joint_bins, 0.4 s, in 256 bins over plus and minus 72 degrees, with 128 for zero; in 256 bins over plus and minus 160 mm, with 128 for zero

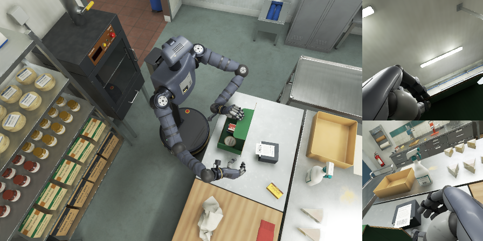R joints 49 29 5 73 75 -84 23, 656 -286 236, -1 87 -50, 100 1 0, 30, tips 15 24 125, 21 69 125, 4 69 125, -12 70 122, -28 72 109. L joints 77 15 -114 110 -54 -105 106, 539 -35 234, 99 -13 -4, -4 0 -100, 0, tips 15 -40 124, 21 -53 124, 5 -55 125, -13 -55 123, -28 -53 109. Torso joints 693. Base. Camera 677 -675 1483, -32 32 -89, 83 55 -11

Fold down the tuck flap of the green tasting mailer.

124 126 128 133 127 130 130 81 128 128 128 128 128 128 128 128 128 128 128 128 128 128 128 124 130 139 135 136 132 121 0 126 146 135 128 122 130 128 124 130 127 124 130 127 127 128 128 128 128 128
